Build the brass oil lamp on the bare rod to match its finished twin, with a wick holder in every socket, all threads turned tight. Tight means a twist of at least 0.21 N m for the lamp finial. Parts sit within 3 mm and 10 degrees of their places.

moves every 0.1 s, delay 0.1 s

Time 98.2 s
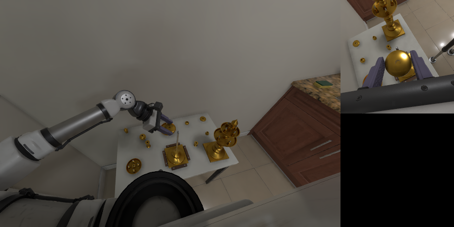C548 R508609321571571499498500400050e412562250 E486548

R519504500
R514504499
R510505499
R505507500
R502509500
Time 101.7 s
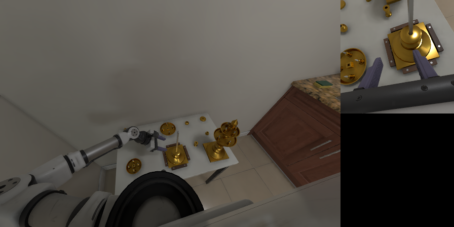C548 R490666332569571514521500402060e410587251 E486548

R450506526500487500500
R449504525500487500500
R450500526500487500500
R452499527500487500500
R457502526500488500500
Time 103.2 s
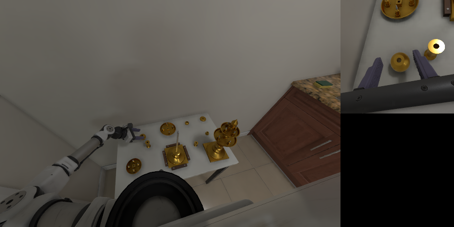C548 R455677353560571537552500415060e412598249 E486548

R504524503
R502519501
R501512501
R501505500
hold
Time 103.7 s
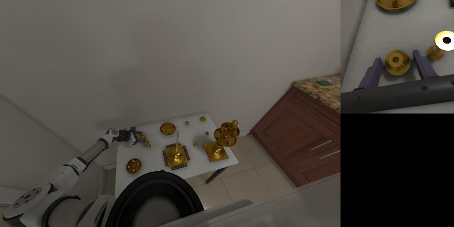C548 R456685354560571537552500415060e413603251 E486548

hold
R500500500500500500475
hold
hold
hold
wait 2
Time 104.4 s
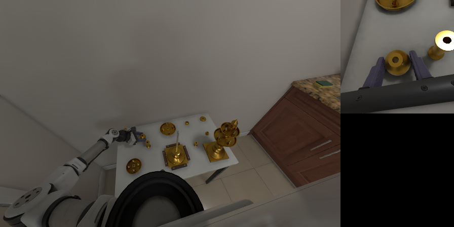C548 R456685354560571537552500415047e413603251 E486548

hold
hold
R500487500500501500500
R501473499500502500500
R506458495500505500500e493470497
R512451489500509500500
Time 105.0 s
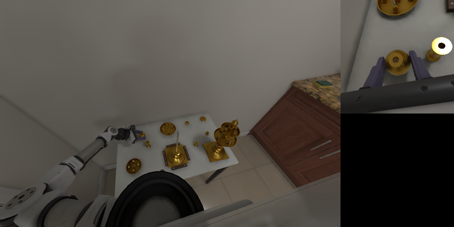C548 R458673352562571534548500412047e412596250 E486548

R518449484500510500500
R523451481500511499500
R527454480500511499500
R529455480500511499500
R530456479500510500500
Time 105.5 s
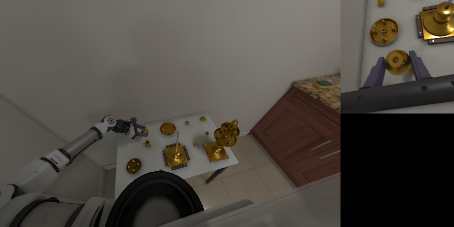C548 R469651344567571523532500405047e410581246 E486548

R531457479500511500500
R531457480500511499500
R530456480500510499500
R528455478500509499500
R526455477500509500500e503477496
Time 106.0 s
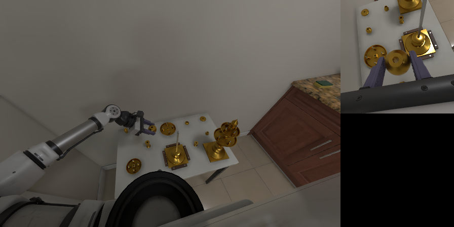C548 R485629333570571511515500401047e410569244 E486548

R524455476500509500500e503476493
R523455476500509499500e504478494
R525461479500508499500
R528469483500507499500
R527483490500505499500
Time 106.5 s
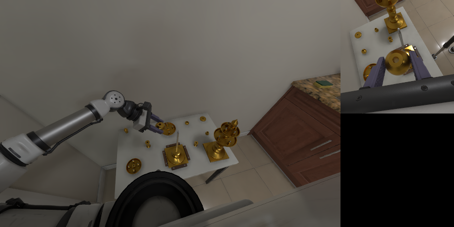C548 R498608322570571500501500400047e412558243 E486548

R522494496
R512499500
R504499500
hold
hold
R511500500
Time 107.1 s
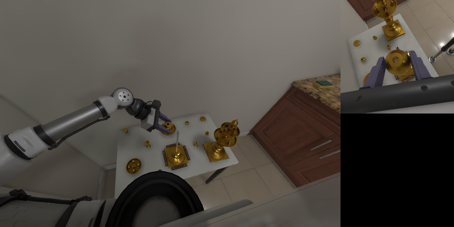C548 R504607321571571499499500400047e412557246 E486548

R522501499
R525502499
R521502499
R516503500
R511504499
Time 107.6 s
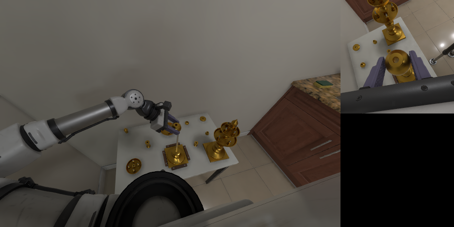C548 R515609320571571499499500400047e413555254 E486548

R505506499
R502508500e501499504
R500512500
R499516500
R499521500
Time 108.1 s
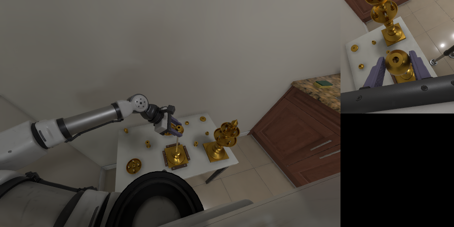C548 R516615320571571499499500400047e413556256 E486548

R500527500
R500537500
R500545500
R500548500
R500548500
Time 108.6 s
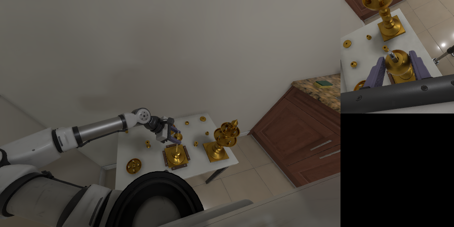C548 R516638320571570499498500400047e412565261 E486548

R500549500e501522515
R500549500e502521516
R500549501
R500546501
R501535500
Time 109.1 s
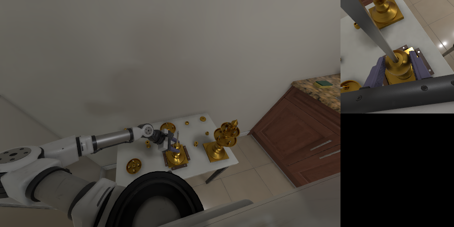C548 R516661320571570499498500400047e413578269 E486548

R501521500
R500510501
R501505501500500500510
R501502501500500500509
hold
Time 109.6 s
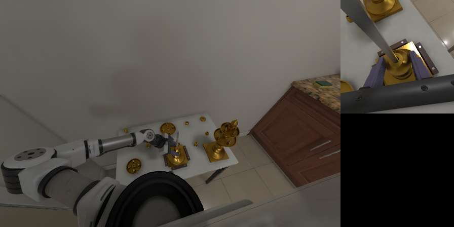C548 R516667320571571499498500400047e414582270 E486548

hold
hold
hold
hold
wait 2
R490490501
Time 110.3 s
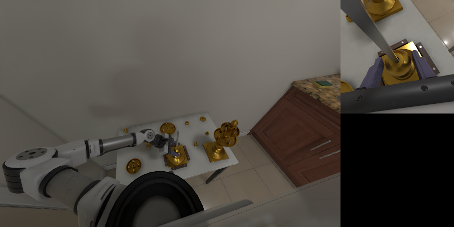C548 R516668320571571499498500400056e414582271 E486548

R481481505500499500510
R475475518500497500500
R476474532500496500500
R480477544500496500500
R486481551500497500500
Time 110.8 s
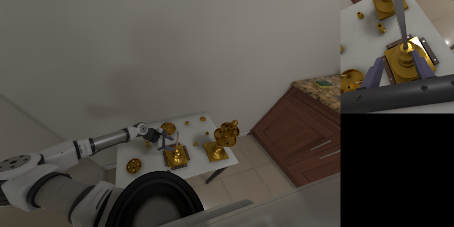C548 R506657330571571502502500400058e412579266 E486548

R494485555500497500500
R500487556500496500500
R510490554500496500500
R520492550500495500500
R534497540500495500500
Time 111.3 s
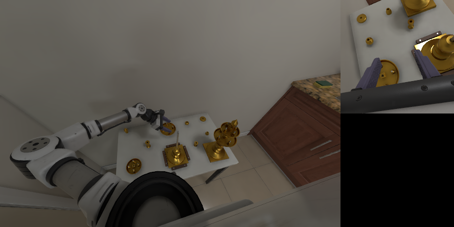C548 R508650360570571506509499400066e419580284 E486548

R545502529501496500500e523495541
R552506519501496500500
R555508512500496500500
R556511508500496500500
R556513508500496500500
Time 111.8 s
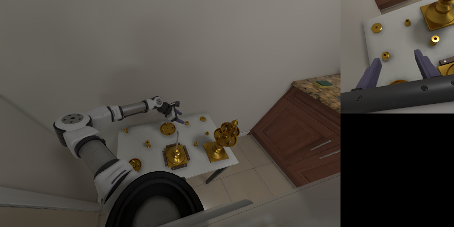C548 R531652370570571510515499401066e433578305 E486548

R554515510
R552517514501497500500
R549519521501496500500
R544520528500496500500
R538522534500496500500
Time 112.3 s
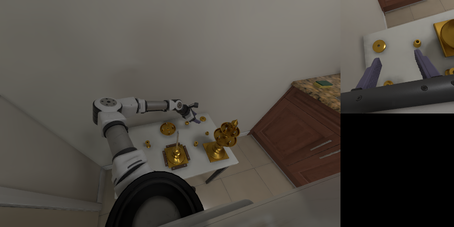C548 R557660378569571515521500402066e454580322 E486548

R532525538500496500500
R525527538500496500500
R519528534500496500500
R511527522501496500500
R504523510
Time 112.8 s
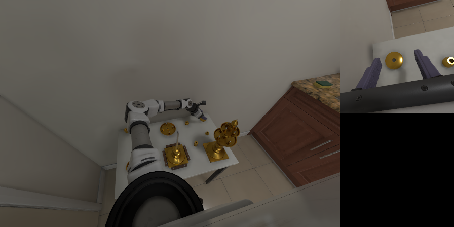C548 R572673396568571519527499404066e472595329 E486548

R500514502
hold
hold
hold
R503507503
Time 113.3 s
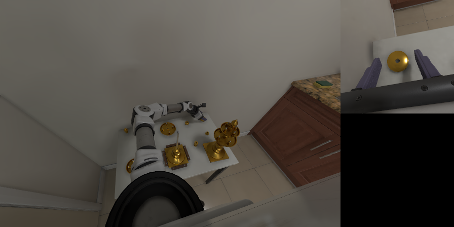C548 R572678397568571520529500404066e474598328 E486548

R506514505
R507519504
R505518503
R503514502
R502509501
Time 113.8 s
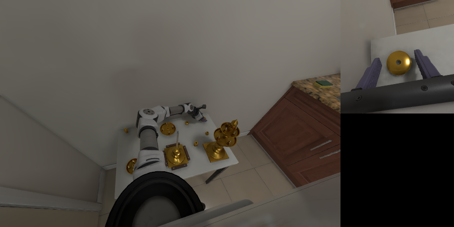C548 R575685399568571520528500404066e479605328 E486548

hold
hold
hold
R500500500500500500473
hold
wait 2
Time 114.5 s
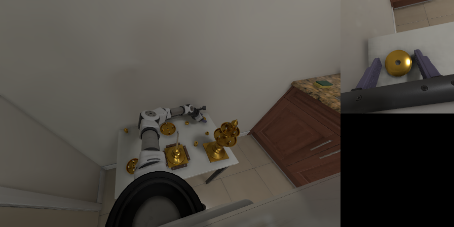C548 R575687399568571520529500404063e479606328 E486548

hold
hold
hold
hold
R500486499
R498472496500501500500
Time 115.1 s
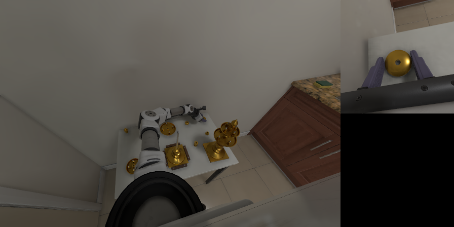C548 R575686399568571520529500404051e479604328 E486548

R490463485500503500500
R482464470500505500500e465463497
R475468460500506500500
R472472456500505500500
R469475457499505500500
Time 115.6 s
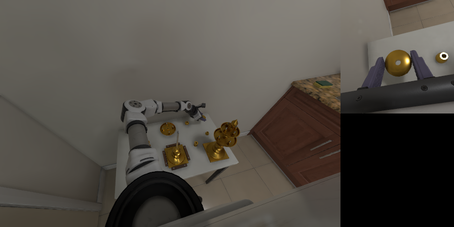C548 R565669384569571516522501403051e461586325 E486548

R466474459499505499500
R464473462500504499500
R462471465500504500500
R460469470500504500500
R459468473500504500500
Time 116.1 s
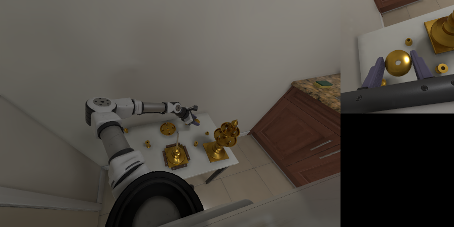C548 R546655365570571511516500401051e439573311 E486548

R458467475500504500500
R458466476499504500500
R459465477499504499500
R460465476500504499500
R461465474500504500500e476488454
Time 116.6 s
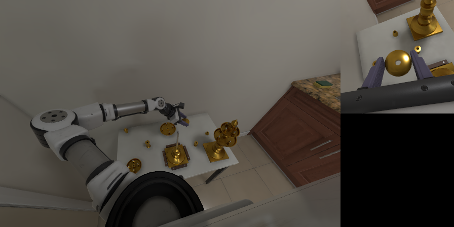C548 R525637353570571507509500400051e422568288 E486548

R462465471500503500500e480485452
R464465468500503500500e482487449
R466466465500504500500e484491447
R469467463500504499500e488491447
R472468461500504499500
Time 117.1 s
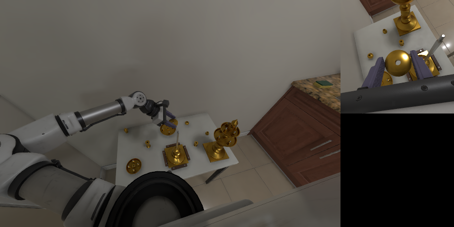C548 R507620336570571503504500400051e413561262 E486548

R479469460500504500500
R487473463500504500500
R502483475
R513493488499502499500
R513498497
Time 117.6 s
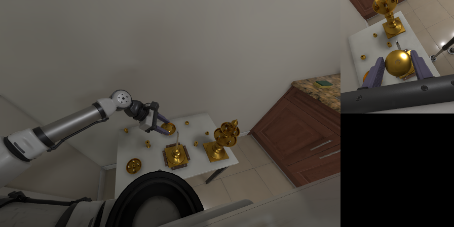C548 R505609320571571499499499400051e412557246 E486548

hold
hold
hold
R510501501
R519502501
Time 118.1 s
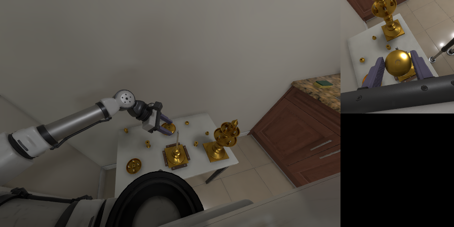C548 R506609321571571499499500400051e413557248 E486548

R522503500
R519503499
R515504499
R510505500
R505507500
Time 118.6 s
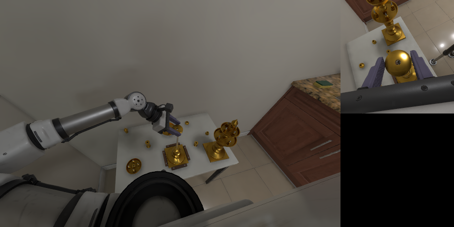C548 R516612321571571499499500400051e414555255 E486548

R502509500e500499503
R500512500
R500517500
R500523500
R500528500
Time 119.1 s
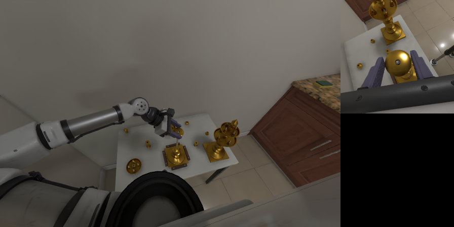C548 R516620321571571499499500400051e413557257 E486548

R500537500
R500545501
R500550501
R500550501
R500550501e502522517
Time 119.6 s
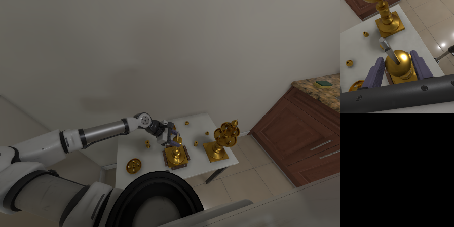C548 R516643320571570499498499400051e413568264 E486548

R500548501
R500536501
R501522501
R501511501
R501506501501500500510
